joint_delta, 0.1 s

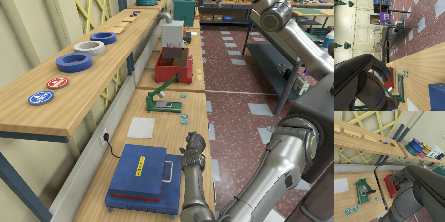R joints 125 10 27 14 -112 23, 711 11 809, 0 0 -100, 100 0 0, 114, tips 18 -13 147, 25 124 148, 5 125 149, -15 125 145, -33 123 122. L joints -27 87 139 -90 8 101, 433 370 249, 78 -9 -62, -1 99 -16, 50, tips 18 -22 148, 28 -90 149, 7 -89 149, -12 -48 79, -26 -47 71. Torso joints 841. Camera -15 853 969, 62 -49 -61, -62 -78 0

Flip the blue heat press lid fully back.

R500500502500498500500 L412382475430395593499t500500500i500500500m500500500r500500500l500500500
